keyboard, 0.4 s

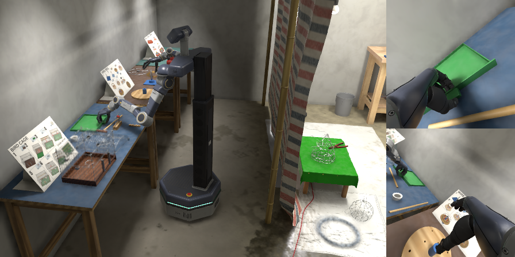R -384 927 2925, -40 91 -13, -86 -42 -28, 96, tips 15 -12 123, 21 106 124, 4 106 125, -13 107 122, -28 104 102. L -694 1159 2375, -15 99 1, 98 15 -13, 22, tips 15 -27 124, 20 -64 125, 4 -65 125, -13 -64 122, -28 -61 109. Base. Camera 1185, 0 46 89, 100 1 0

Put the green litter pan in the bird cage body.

L> r31 x15
